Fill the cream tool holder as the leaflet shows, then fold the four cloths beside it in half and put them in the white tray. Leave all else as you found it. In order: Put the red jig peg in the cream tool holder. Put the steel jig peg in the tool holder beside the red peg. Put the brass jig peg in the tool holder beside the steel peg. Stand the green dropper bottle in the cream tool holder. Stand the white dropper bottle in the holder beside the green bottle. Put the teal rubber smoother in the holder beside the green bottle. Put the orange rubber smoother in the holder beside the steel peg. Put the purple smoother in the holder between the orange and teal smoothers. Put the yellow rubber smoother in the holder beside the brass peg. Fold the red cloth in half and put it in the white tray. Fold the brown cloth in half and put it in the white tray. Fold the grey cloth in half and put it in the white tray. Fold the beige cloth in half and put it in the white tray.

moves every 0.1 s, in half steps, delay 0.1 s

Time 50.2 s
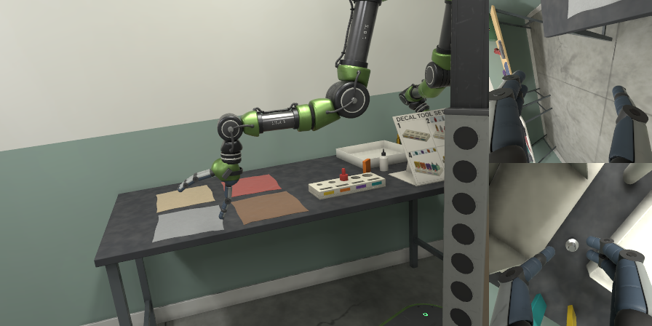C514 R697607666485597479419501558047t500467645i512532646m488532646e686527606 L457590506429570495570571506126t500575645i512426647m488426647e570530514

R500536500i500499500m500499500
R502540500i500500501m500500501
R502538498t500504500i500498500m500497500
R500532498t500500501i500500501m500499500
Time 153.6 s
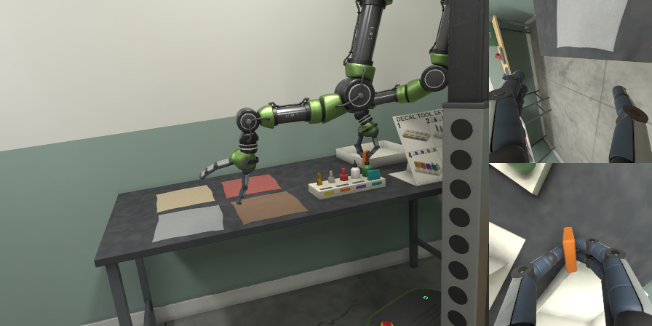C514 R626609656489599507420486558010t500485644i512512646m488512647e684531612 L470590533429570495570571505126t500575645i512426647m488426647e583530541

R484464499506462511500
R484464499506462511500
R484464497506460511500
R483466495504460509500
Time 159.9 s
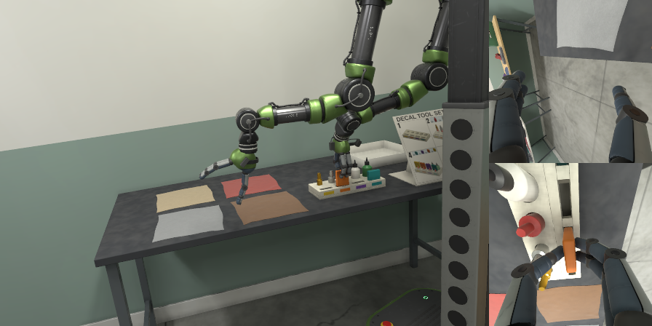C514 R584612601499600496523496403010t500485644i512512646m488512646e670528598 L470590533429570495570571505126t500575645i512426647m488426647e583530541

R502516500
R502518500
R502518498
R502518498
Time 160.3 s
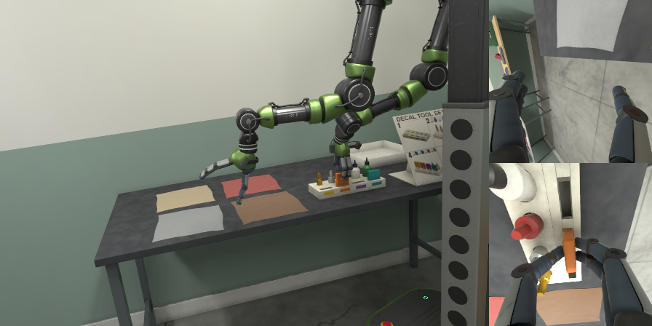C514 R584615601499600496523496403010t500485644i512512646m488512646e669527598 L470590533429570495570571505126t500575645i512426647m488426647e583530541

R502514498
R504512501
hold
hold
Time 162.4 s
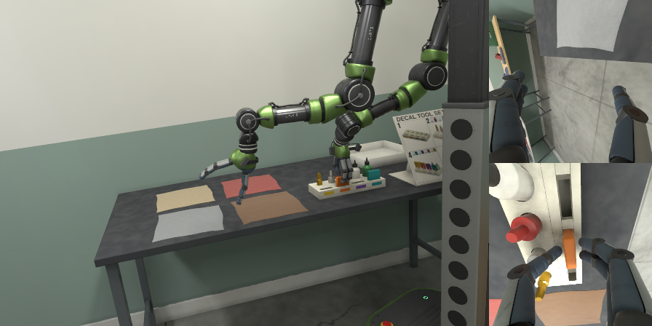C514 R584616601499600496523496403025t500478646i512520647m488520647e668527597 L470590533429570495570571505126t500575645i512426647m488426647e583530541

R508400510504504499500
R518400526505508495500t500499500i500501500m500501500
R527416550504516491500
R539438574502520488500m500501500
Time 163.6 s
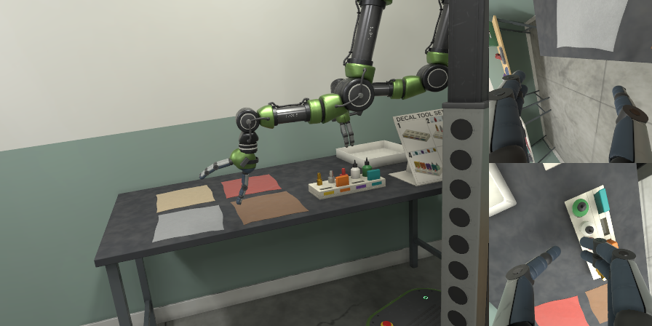C514 R601588635515599495492496400029t500476646i512523647m488523647e677530605 L470590533429570495570571505126t500575645i512426647m488426647e583530541

R552482603499526486500
R552482603499526486500t500499500i500501500m500501500
R552482605499526486500i500501500m500501500
R554482604499526484500t500499500i500501500m500501500
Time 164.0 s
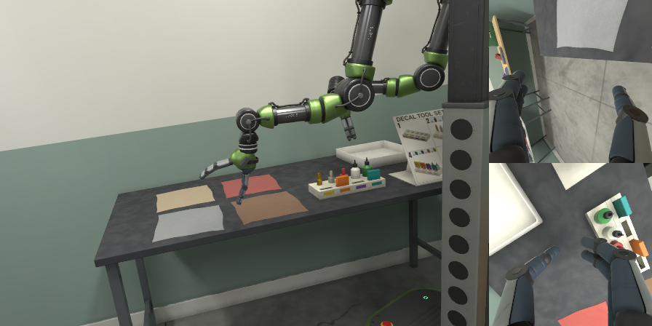C514 R610585653522597491476497403031t500475646i512523647m488523647e674529610 L470590533429570495570571505126t500575645i512426647m488426647e583530541

R558484602501524486500i500501500m500501500
R565488598501520486500
R575492589500512490500
R582496582499506492500
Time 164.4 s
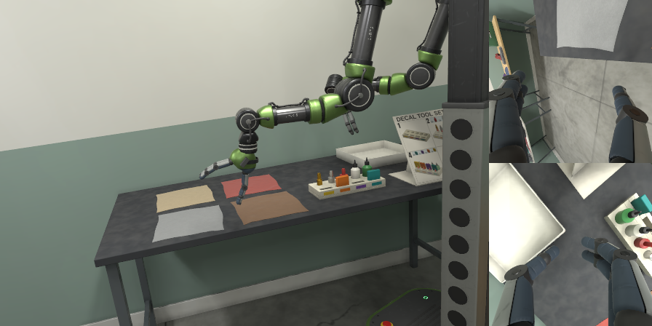C514 R620583671529595487461499408033t500474646i512524647m488525647e671527618 L470590533429570495570571505126t500575645i512426647m488426647e583530541

R590502574499500494500
R595504570499496494500
R597506567499494494500
R597506567499494494500
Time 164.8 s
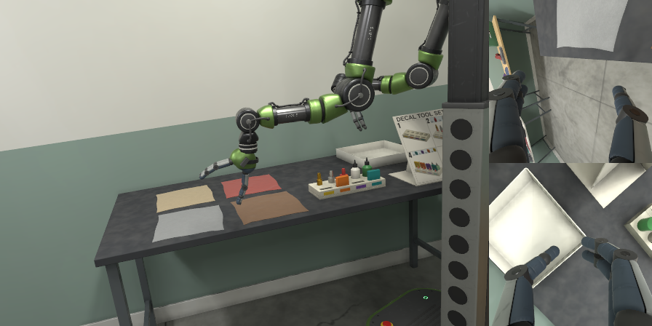C514 R634583685533593485460499409033t500474646i512525647m488525647e675527621 L470590533429570495570571505126t500575645i512426647m488426647e583530541

R595508567499494494500
R595508567499494494500
R598508565499494494500
R598508565499494494500
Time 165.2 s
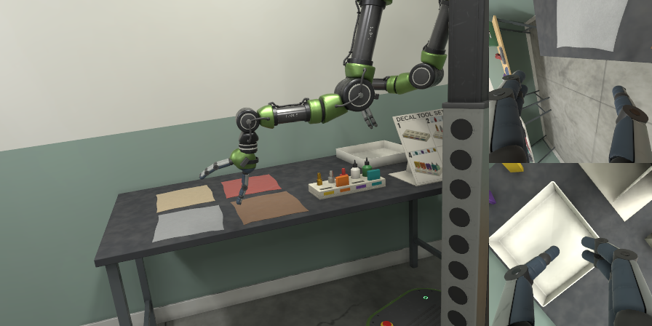C514 R651584697537592485463499407033t500474646i512525647m488525647e680528623 L470590533429570495570571505126t500575645i512426647m488426647e583529541

R597506567499494494500
R595506567501494494500
R597506567501494496500
R597506567499494496500
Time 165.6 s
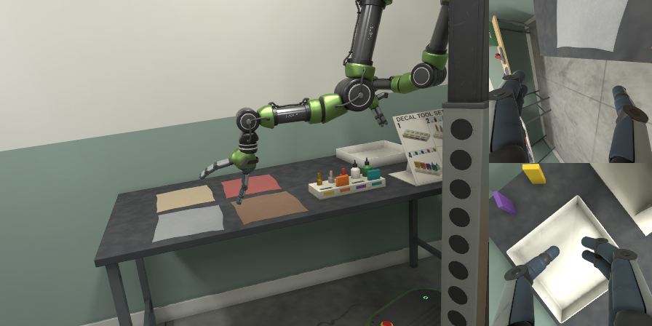C514 R667585708540590485466500406033t500474646i512525647m488525647e683528626 L470590533429570495570571505126t500575645i512426647m488426647e583529541

R597506567499494496500
R595508567499494494500
R596508565499494494500
R595506567499494494500
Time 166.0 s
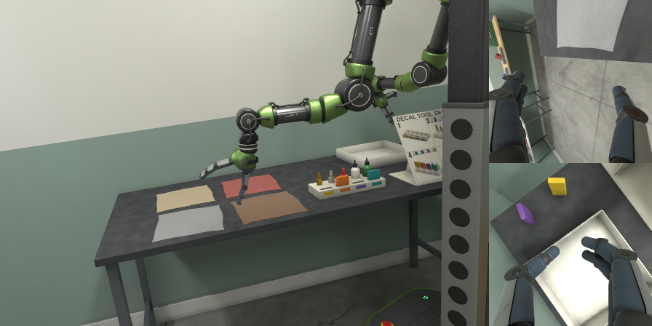C514 R684587720543589485469499405033t500474646i512525647m488525647e686526632 L470590533429570495570571505126t500575645i512426647m488426647e583530541

R598508565499492494500
R598512563501488494500
R599520557501484496500
R598526551501480496500
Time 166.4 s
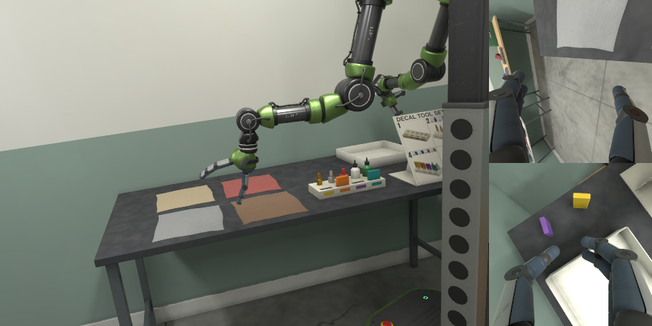C514 R701588732547587486473499404033t500474646i512525647m488525647e689524640 L470590533429570495570571505126t500575645i512426647m488426647e583530541

R592530543500478498500
R581530535500476498500
R564524528502480498500
R547518519502484498500
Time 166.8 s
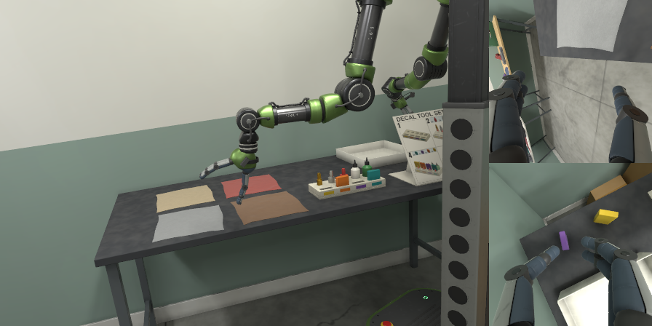C514 R717593740550586492485499401033t500474646i512525647m488525647e694522644 L470590533429570495570571505126t500575645i512426647m488426647e583530541

R527510509
hold
hold
hold
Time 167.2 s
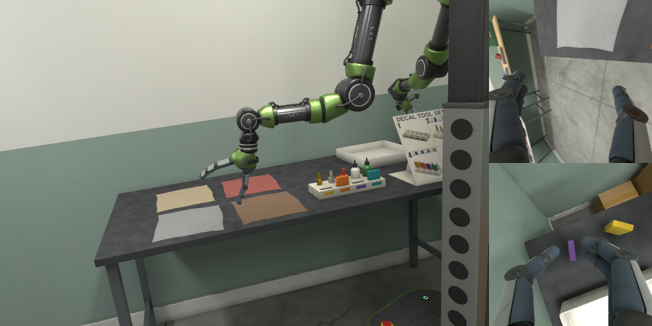C514 R723596743551586496492500400033t500474646i512525647m488525647e696521646 L470590533429570495570571505126t500575645i512426647m488426647e583530541

hold
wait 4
R500502498
R500508498e500508502 L500498498e500508500
R500518498e500518502 Le500520500
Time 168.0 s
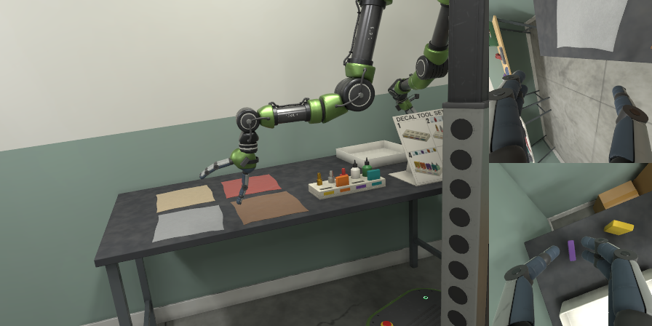C514 R723596743551586496492500400033t500474646i512525647m488525647e696521646 L470590533429570495570571505126t500575645i512426647m488426647e583530541

R500528498e500530502 Le502532500
R500536498e500538502 Le502538500
R502540498e500540502 Le502542500
R502538498e500540502 Le500542500
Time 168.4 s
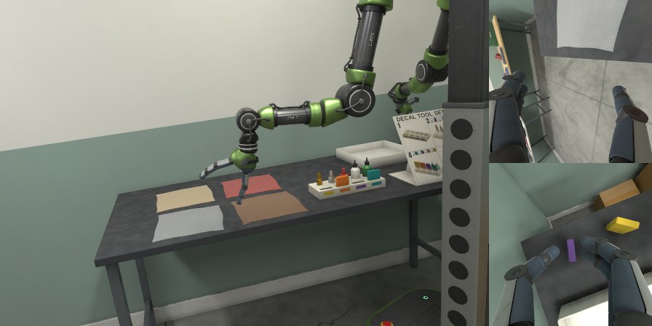C514 R722601743551586496492500400033t500474646i512525647m488525647e696526646 L470590533429570495570571505126t500575645i512426647m488426647e583534541

R502532498e500534502 L502498498e500536500
R500522498e500526502 L502500498e500526500
R500512498
hold
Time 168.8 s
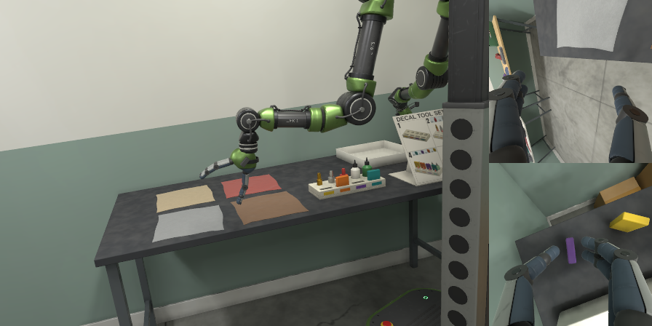C514 R723607743551586496492500400033t500474646i512525647m488525647e696532645 L470590533429570495570571505126t500575645i512426647m488426647e583540541

hold
hold
R504506499500498502500
R506514499499498506500
R508524499501496508500
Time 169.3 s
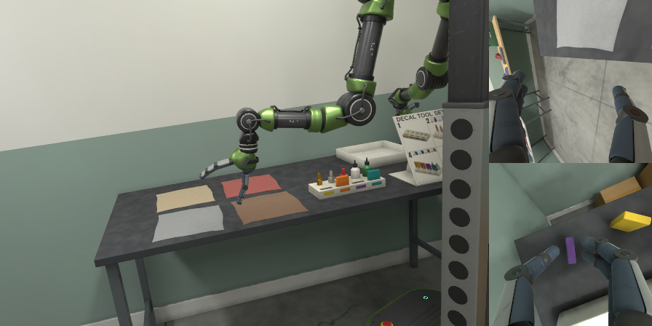C514 R723608743550586496493500400033t500474646i512525647m488525647e696533645 L470590533429570495570571505126t500575645i512426647m488426647e583541541

R508530501502496511500
R508536499502496513500
R508538501501496514500t500502500i500499500m500499500
R506538499501496516500i500498500m500498500
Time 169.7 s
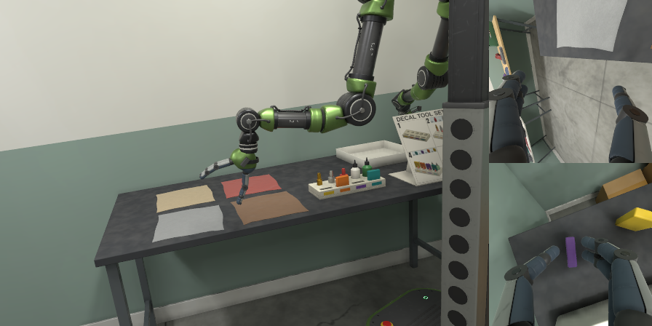C514 R724613743545589498495500400033t500474646i512525647m488525647e697532646 L470590533429570495570571505126t500575645i512426647m488426647e583541541

R504534499501498514500i500499500m500499500
R502526498500500512500i500499500m500499500
R500518498501500508500i500499500m500499500
R500510498
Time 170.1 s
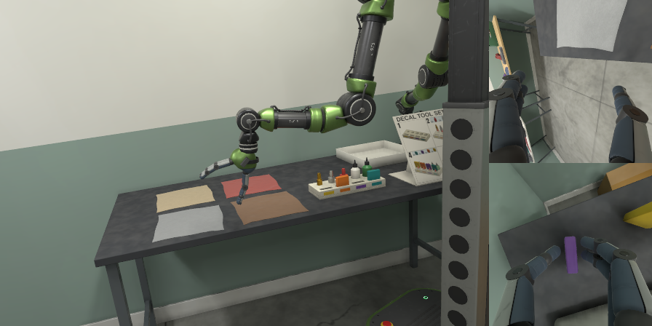C514 R724619744537593498496500400030t500476646i512523647m488523647e699531648 L470590533429570495570571505126t500575645i512426647m488426647e583541541

hold
L500498498
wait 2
Rt500506500i500495500m500495500
hold
